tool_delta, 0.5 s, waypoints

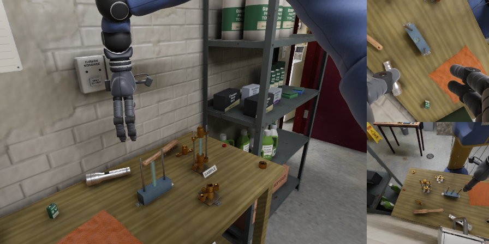R -175 281 624, 2 100 -4, 11 -4 -99, 83, tips 0 -59 177, 15 46 178, -15 46 178. Base. Camera 1415, -1 39 92, 100 3 0

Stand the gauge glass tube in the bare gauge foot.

R522484527499501469460t500521500i500478500m500478500 B500500500
